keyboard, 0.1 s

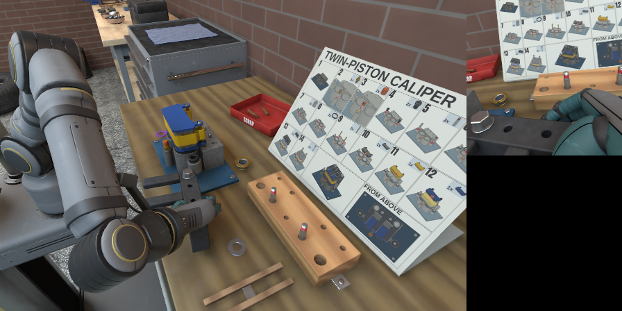R -84 373 333, -24 60 76, 97 11 22, 26, tips 8 19 104, 18 58 105, 5 59 106. Base. Camera 457, -2 62 79, 100 3 0

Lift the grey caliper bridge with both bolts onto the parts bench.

> f3 x15
